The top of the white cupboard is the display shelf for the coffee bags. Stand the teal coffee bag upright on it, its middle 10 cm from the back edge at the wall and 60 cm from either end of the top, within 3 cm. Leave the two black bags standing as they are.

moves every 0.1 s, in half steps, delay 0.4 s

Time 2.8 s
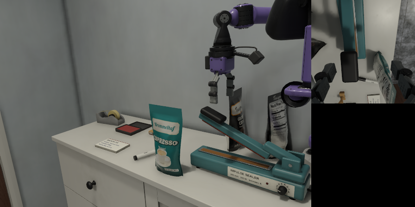C514 R543540409500600500433500425082

hold
R494500501500500502500
R487502504501500506500
R473502507502498512500
R459502509506498519500
R446500511509498523500
R437496516515500526500
R435492518517500524500
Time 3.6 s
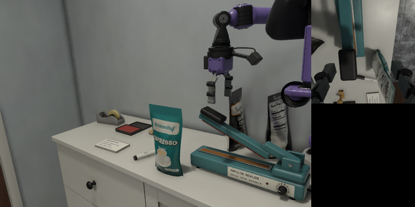C514 R541541409497600501434498425082

R435488516519500523500
R438488514522502519500
R440488512522502517500
R444488513520502515500
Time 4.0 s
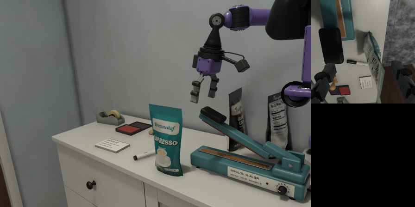C514 R529540412480598508435493424082

R448490511519504512500
R461492509517502510500
R473494505511502507500
R486496502505502505500
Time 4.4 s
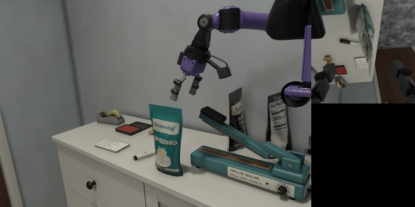C514 R516538416468592523435496424082

hold
hold
R498502500
R493512505
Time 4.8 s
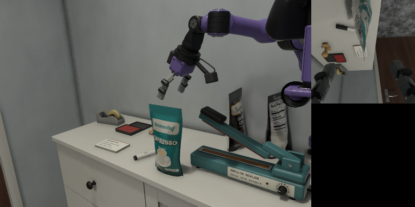C514 R508536417463587532434500425082

R491522509500500500471
R486534512
R482540516500500500460
R484534514500500500460
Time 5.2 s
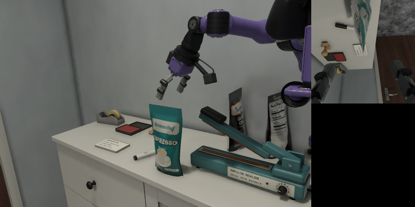C514 R508537418463587533433500425082

R491524509500498500460
R496512503500498500460
R498504502500500500476
hold
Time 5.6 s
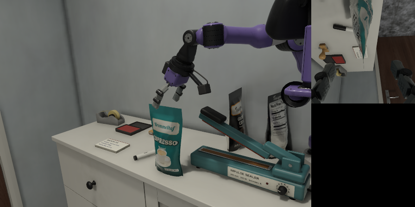C514 R505544421463587533433500426078

R500500500500500500460
R500498500500500500462
hold
R500500500
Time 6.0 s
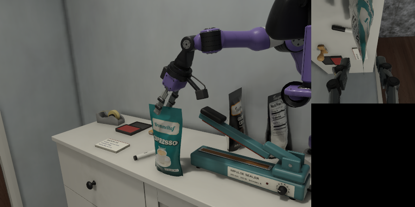C514 R504547422463587533434500425042

hold
hold
R501492504500500502500
R503482508498500504500
R504472515496500503500
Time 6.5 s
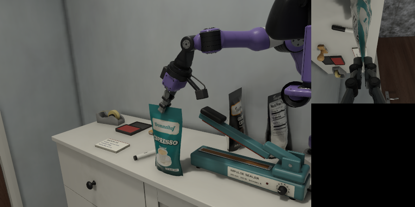C514 R504547422463587533434500425002

R506468517498498504500
R504472517499498504500
R504482513499500504500
R503490508
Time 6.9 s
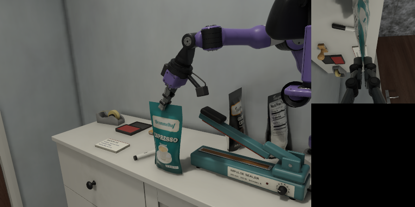C514 R504544423462587532434498425002

hold
hold
hold
R502490512498500502500
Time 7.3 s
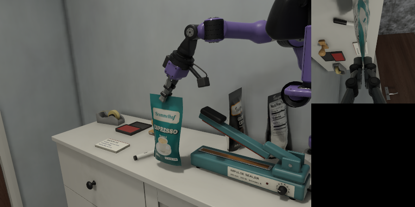C514 R505539426459586530434495425002

R504480529
R511476552501500504500
R520478575505500505500
R535484587506500499500
R547492591505502495500
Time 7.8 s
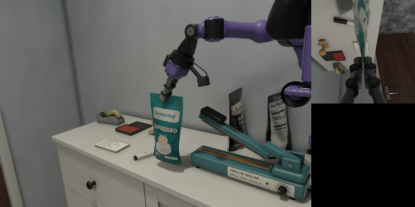C514 R505539427459586530434495425002

R553496590505502495500
R557498588505502495500
R561502587505502495500
R562508585505502495500
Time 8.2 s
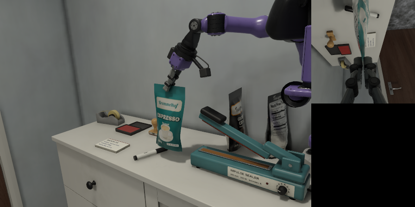C514 R510535442458585532435496424002

R556522578
R550536569502500496500
R534542549498500498500
R519542527496502499500
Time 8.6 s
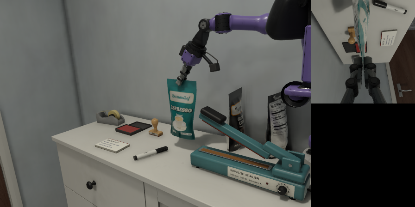C514 R522534462461586534434500425002

R509534511496502499500
R505522507496500499500
hold
R502502500
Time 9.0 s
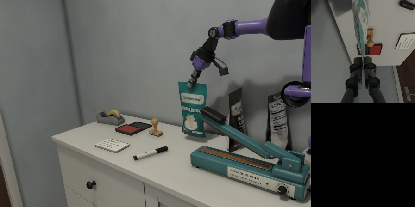C514 R533541476463586535434502425002

hold
hold
R500502500500500500525
hold
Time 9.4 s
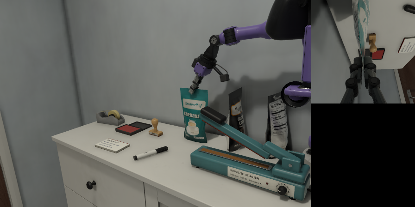C514 R534547478463587533434500425002

hold
hold
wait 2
R500496498500500500514
R507484495
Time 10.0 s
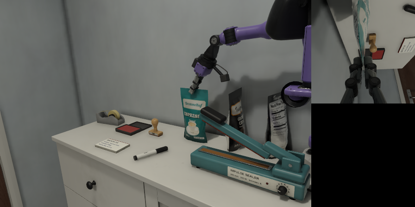C514 R534547478463587533434500425009

R514466488500500500525
R523444479
R530428474500500500527
R534426472
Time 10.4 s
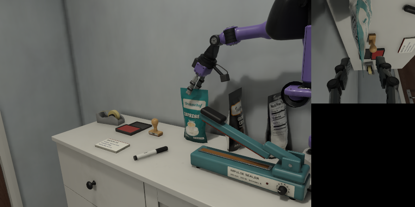C514 R534546478463587533434500425046

R530432474
R523448481
R516466488
R507482495
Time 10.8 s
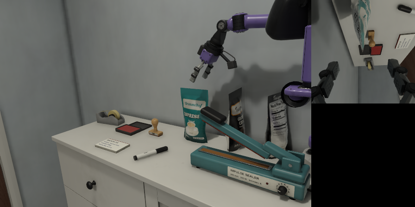C514 R540533473462586533434500425081

hold
hold
hold
hold
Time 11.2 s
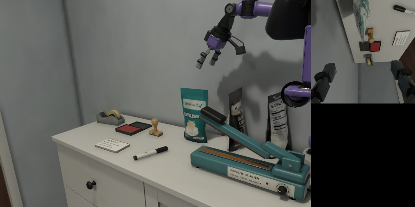C514 R544523469463587533434500425082

hold
hold
hold
hold
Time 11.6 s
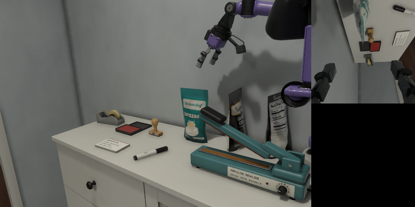C514 R544523469463587533434500425082

hold
hold
hold
hold
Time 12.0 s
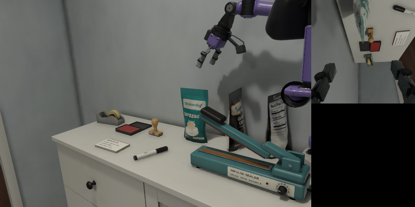C514 R544523469463587533434500425082

done
